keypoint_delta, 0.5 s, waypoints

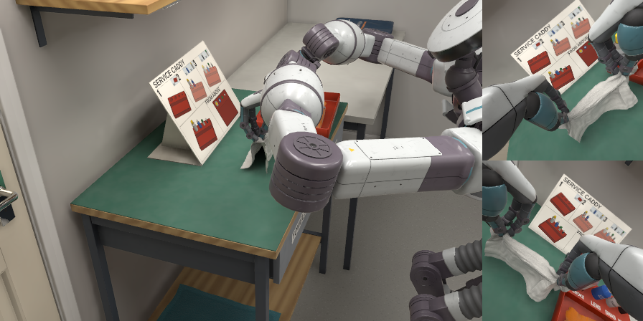R 101 681 1453, -1 100 2, -97 -2 25, 0, tips 21 49 154, 29 63 154, 4 58 153. L 32 680 1285, -2 100 -1, 86 1 -51, 0, tips 24 -53 152, 32 -68 154, 4 -58 153. Base. Camera 799, -1 51 86, 100 3 0

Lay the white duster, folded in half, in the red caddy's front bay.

R518429532501501500492500502t506542480i499475488m503490494 L519429531497500501496499501t503466482i497523489m503511493 B500500500
